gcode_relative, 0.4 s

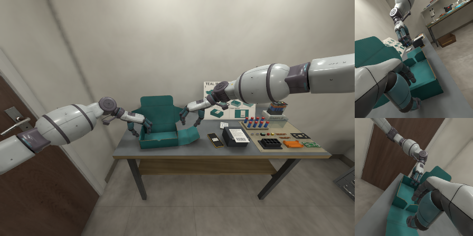R 804 -76 136, 1 22 -98, 8 97 22, 50, tips 21 23 153, 30 93 155, 6 93 155. L 800 218 61, 4 -16 -99, -26 95 -17, 50, tips 21 -23 153, 30 -93 154, 6 -93 154. Base. Head 0 34. Camera 239 0 559, 82 0 -57, 0 -100 0

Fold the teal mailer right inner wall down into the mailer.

T1 G91 G1 X23.7 Y-91.6 Z-6.2 A-3.5 B0.3 C-1.3 S49.2
T2 G91 G1 X0.3 Y-0.8 Z-3.6 A2.4 B0.4 C0.0 S49.8
